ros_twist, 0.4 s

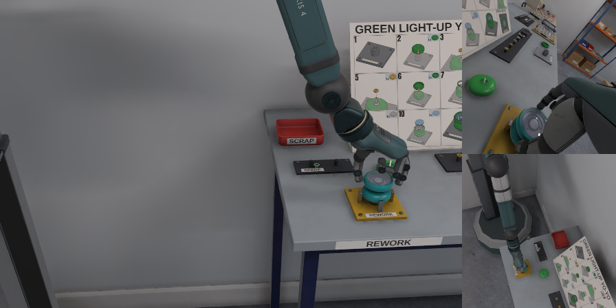R 676 -75 65, 7 14 -99, 94 -34 1, 40, tips 17 9 124, 16 83 125, 6 44 66. Camera 263 -808 627, 14 83 -53, 98 -17 -2

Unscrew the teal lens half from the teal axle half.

twist: {linear: {x: -0.006, y: -0.003, z: -0.006}, angular: {x: 1.23, y: -0.97, z: -1.29}}
gripper: {position: 0.040}
thumb: {thumb_x: -0.003, thumb_y: -0.001, thumb_z: 0.000}
index: {index_x: -0.003, index_y: 0.003, index_z: 0.000}
middle: {middle_x: 0.000, middle_y: -0.002, middle_z: 0.012}
